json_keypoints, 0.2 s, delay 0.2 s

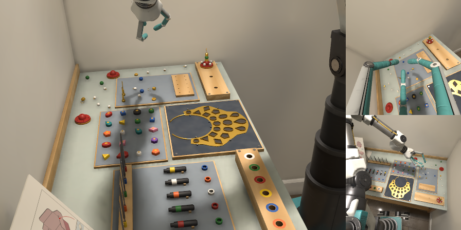R -351 -498 262, -74 15 -65, 64 42 -64, 30, tips 0 -21 199, 19 10 200, -19 10 200. Base. Camera 787 -716 658, -83 21 -53, 27 96 -4
{"arm": {"points": [-261.6, -515.6, 340.0, -367.0, -508.4, 277.8, -334.7, -487.4, 245.8], "thumb": [0.0, -21.3, 199.3], "index": [18.9, 10.3, 199.8], "middle": [-18.8, 10.3, 199.8]}, "base": [0.0, 0.0, 0.000]}

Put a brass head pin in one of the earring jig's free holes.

{"arm": {"points": [-245.0, -507.7, 340.1, -329.3, -466.7, 261.1, -288.7, -470.5, 231.8], "thumb": [0.0, -21.1, 199.8], "index": [19.1, 10.4, 199.8], "middle": [-19.1, 10.4, 199.8]}, "base": [0.1, 0.0, 0.000]}
